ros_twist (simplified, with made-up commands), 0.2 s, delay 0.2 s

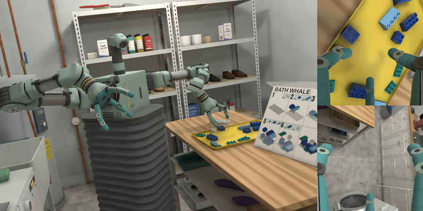R 339 -431 306, 78 1 -63, 29 -90 34, 142, tips 0 -82 147, 71 41 147, -71 41 147. L 465 251 77, 43 21 -88, 79 38 48, 76, tips 0 46 147, 40 -23 147, -39 -23 146. Base. Camera 943 -1198 501, -50 85 -19, 87 48 -13

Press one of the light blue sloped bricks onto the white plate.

right_twist: {linear: {x: -0.001, y: -0.002, z: 0.000}, angular: {x: 0.00, y: 0.00, z: 0.00}}
right_gripper: {position: 0.142}
right_thumb: {thumb_x: 0.000, thumb_y: 0.000, thumb_z: 0.000}
right_index: {index_x: 0.000, index_y: 0.000, index_z: 0.000}
right_middle: {middle_x: 0.000, middle_y: 0.000, middle_z: 0.000}
left_twist: {linear: {x: 0.052, y: -0.226, z: 0.002}, angular: {x: -0.03, y: 0.03, z: 0.50}}
left_gripper: {position: 0.076}
left_thumb: {thumb_x: 0.000, thumb_y: 0.000, thumb_z: 0.000}
left_index: {index_x: 0.000, index_y: 0.000, index_z: 0.000}
left_middle: {middle_x: 0.000, middle_y: 0.000, middle_z: 0.000}
cmd_vel: {linear: {x: 0.000, y: 0.000}, angular: {z: 0.00}}
